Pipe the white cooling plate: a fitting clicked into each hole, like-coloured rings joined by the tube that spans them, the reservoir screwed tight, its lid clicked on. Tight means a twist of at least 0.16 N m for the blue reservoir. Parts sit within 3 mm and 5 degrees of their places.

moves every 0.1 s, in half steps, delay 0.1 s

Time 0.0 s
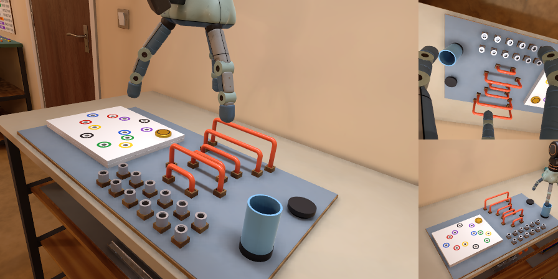C524 R494527351499600500448500585142t500418647i571541647m429541647e424442305

hold
B501502503
B505507509
B509515518
B513522527
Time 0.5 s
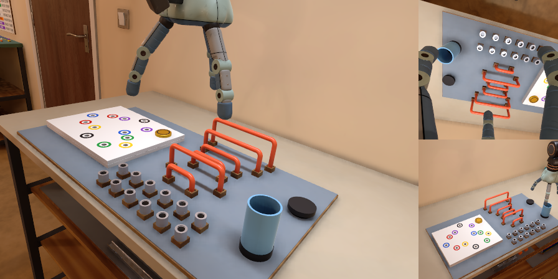C524 R492527357499600500445499584142t500418647i571541647m429541647e424442309

B517527534
B519531539
B520533542
B520533542
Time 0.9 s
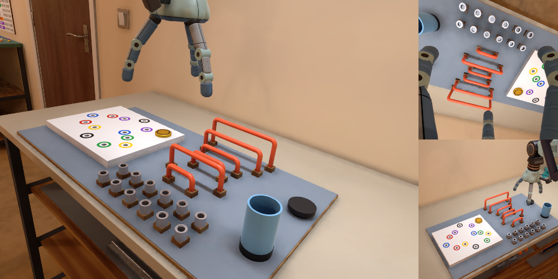C524 R483527383499600500436500577142t500418647i571541647m429541647e421442327

B520533540
B517529536
B514524531
B511518523
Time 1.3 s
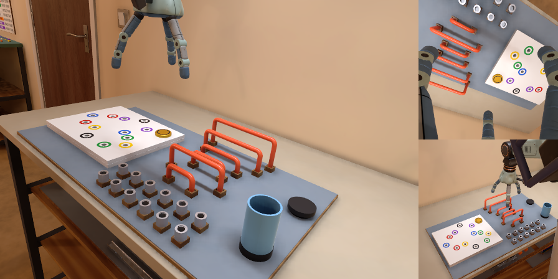C524 R471527407499600499428500569142t500418647i571541647m429541647e415442344

B507511514
hold
hold
Rt500501500i499500500m501500500 B500500500
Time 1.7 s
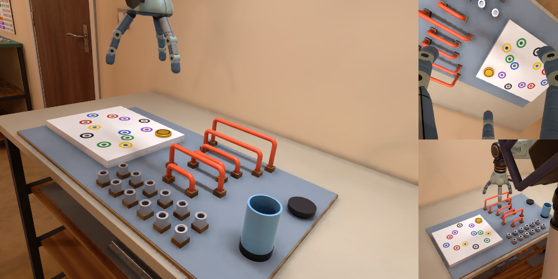C524 R468527412499600500426500567142t500418647i571541647m429541647e414442348

R499504496500504500500t500512500i490494500m510494500
R494510494501510499500
R490514485501518499500t500511500i491495500m509495500
R487520476500524500500t500507499i491495499m509495499
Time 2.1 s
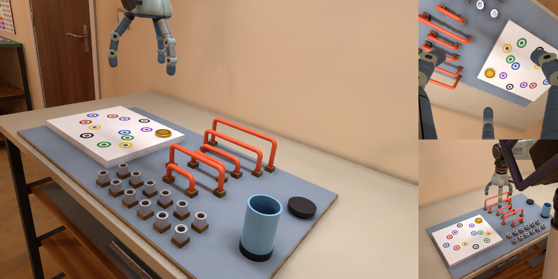C524 R467529410500600500431500573124t500430647i561535647m439535647e413441347

R485524475500526500500t500506500i491495500m509495500
R487524476500528500500t500505500i491495500m509495500
R485524475500528500500t500506500i490494500m510494500
R485526475500528500500t500507500i490494500m510494500
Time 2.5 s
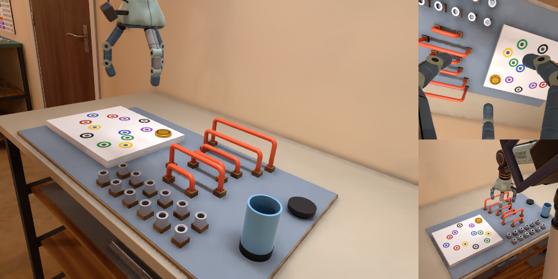C524 R464535404500600500451500587100t500438647i549528647m451528647e410440344

R485526475500528500500t500508500i490494500m510494500
R487526476500528500500t500508500i490494500m510494500
R487526476500530500500t500508500i490494500m510494500
R487526476500528500500t500508500i490494500m510494500
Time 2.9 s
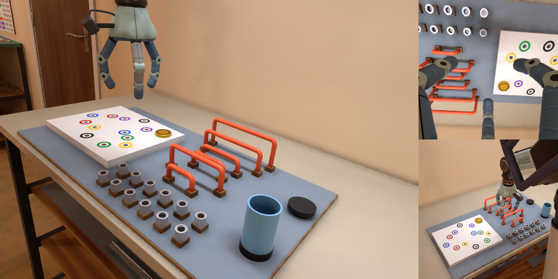C524 R461540399501600500468500595079t500447647i539522647m461522647e408438341

R487526476500528500500t500508500i489494500m511494500
R487528476500528503500t500511500i489494500m511494500
R487528476501528501500t500512500i495497500m505497500
R488528478500528500500t500512500i495497500m505497500
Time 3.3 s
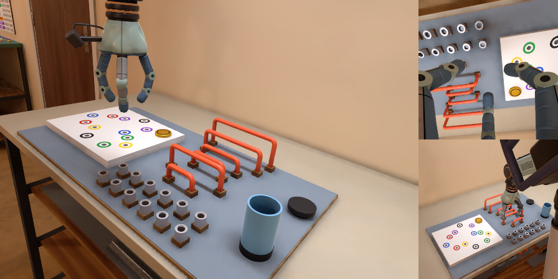C524 R458546394500600501489499599053t500459647i527516647m473516647e407438340

R488528478500528500500t500512500
R487528479500528500500t500507498i488493496m512493496
R487528479500530500500t500504500i499500500m501500500
R488530480500530500500t500502500m499501500
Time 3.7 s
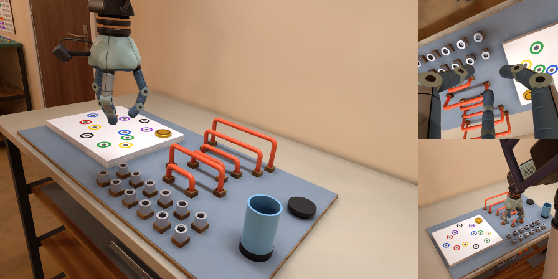C524 R455552389500600501512499599035t500470646i520512645m480512645e407438339

R488530480500528500500
R488530480500528500500
R490532482500528500500
R490532482500528500500i501500500
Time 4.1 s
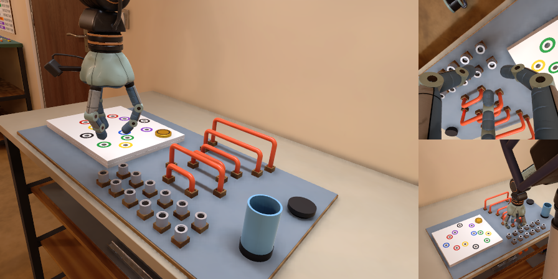C524 R453559385500600500533499594041t500471647i524515647m476514646e407438339

R491532483500528500500
R493534485500528500500
R493536487500528500500
R494534489500526500500
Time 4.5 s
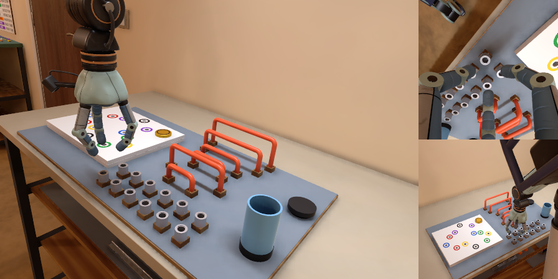C524 R451567382500600500553500585042t500471647i525514647m475514646e410439341

R494532492500524500500
R499526496500520500500
R499520499500514500500
R499516499500508500500
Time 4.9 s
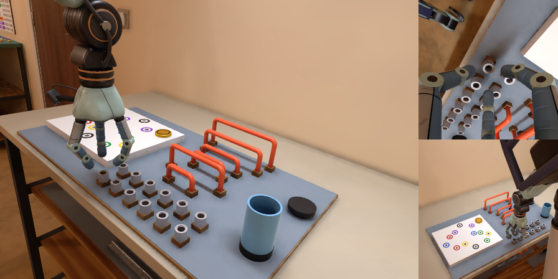C524 R451573380500600500565500576042t500471647i525514647m475514646e413440344

R499510499500504500500
hold
hold
R499518499t500506500i494497500m505497500
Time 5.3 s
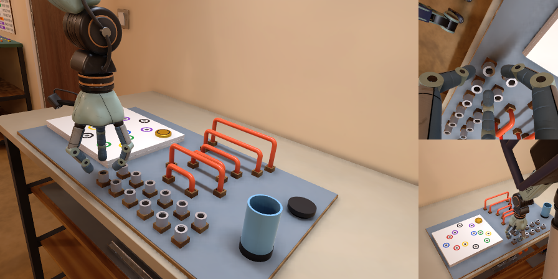C524 R450574380500600500566500575042t500471647i525514647m475514646e413441345

R497534497t500512500i489494500m510494500
R497534497t500512500i489494500m510494500
R499524499t500502499i496498498m503498499
R500512500t500506498i492495496m508495497
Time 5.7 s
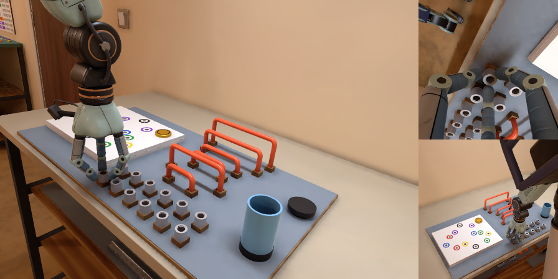C524 R450581380500600500566500575020t500482646i516509647m484509647e418443349

R500504500t500509496i488493494m511493494
Ri488493495m512493495
Rt500506498i490495496m508496496
Rt500503499i492496497m506497498
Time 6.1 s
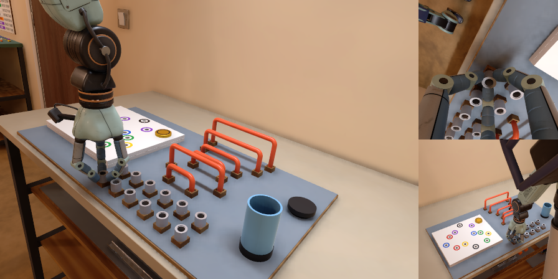C524 R450581380500600500566500575015t500485645i514508646m486507645e418443349

R500498500
R500482500
R500464503t500504498i491496496m508496496
R501448528
